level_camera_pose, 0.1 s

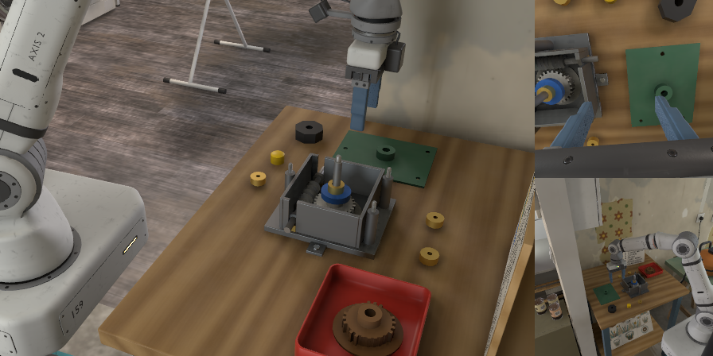R 154 428 814, -1 100 0, 38 0 92, 72. Base. Camera 1412, 0 56 83, 100 0 0
R538607454499600500538500592072 B500500500

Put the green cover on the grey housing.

R546615461500600500539500592072
